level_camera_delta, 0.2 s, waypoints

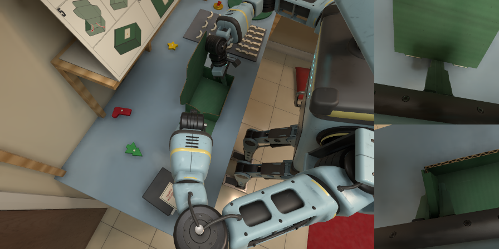R 222 707 558, 40 90 -16, -38 0 -92, 9. L 38 713 229, 0 100 -2, 92 0 -38, 0. Base. Camera 726, 4 91 41, 100 -5 0

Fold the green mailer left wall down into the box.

R502507499497501494498 L503498506501501499500 B500500500
